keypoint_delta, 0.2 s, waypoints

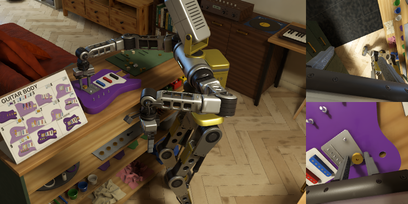R -347 1122 1674, 0 100 0, -87 0 -50, 35. L 16 953 1046, 0 100 0, -23 0 97, 110. Base. Camera 1189, 3 59 81, 100 -4 0

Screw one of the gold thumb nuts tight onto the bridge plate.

R500500500470500482530500517 L500500500
